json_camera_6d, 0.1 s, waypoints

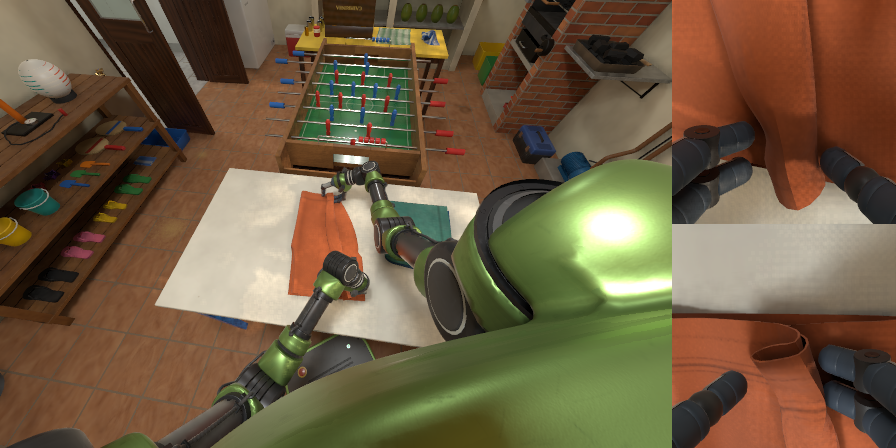R -28 -125 1027, -47 43 77, 88 32 35, 41, tips 0 -30 145, 12 28 146, -12 29 147. L 34 242 802, -21 50 84, 97 18 14, 38, tips 0 30 145, 12 -25 147, -12 -25 147. Base. Head -26 57. Camera 838, 0 -53 -85
{"right": {"position": [-0.028, -0.125, 1.027], "rotation": [0.096, -0.847, 0.523, 0.879, 0.319, 0.355], "gripper": 0.041, "thumb": [0.000, -0.030, 0.145], "index": [0.012, 0.028, 0.146], "middle": [-0.012, 0.029, 0.147]}, "left": {"position": [0.034, 0.242, 0.802], "rotation": [0.083, -0.844, 0.529, 0.974, 0.182, 0.137], "gripper": 0.038, "thumb": [0.000, 0.030, 0.145], "index": [0.012, -0.025, 0.147], "middle": [-0.012, -0.025, 0.147]}, "base": [0.000, 0.000, 0.000], "head": [-0.450, 1.000]}

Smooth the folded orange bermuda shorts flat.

{"right": {"position": [-0.028, -0.126, 1.027], "rotation": [0.096, -0.847, 0.523, 0.886, 0.312, 0.343], "gripper": 0.045, "thumb": [0.000, -0.031, 0.145], "index": [0.012, 0.030, 0.146], "middle": [-0.012, 0.030, 0.146]}, "left": {"position": [0.035, 0.242, 0.802], "rotation": [0.076, -0.844, 0.531, 0.973, 0.179, 0.145], "gripper": 0.046, "thumb": [0.000, 0.032, 0.146], "index": [0.012, -0.030, 0.146], "middle": [-0.012, -0.030, 0.146]}, "base": [0.000, 0.001, 0.000], "head": [-0.443, 0.998]}
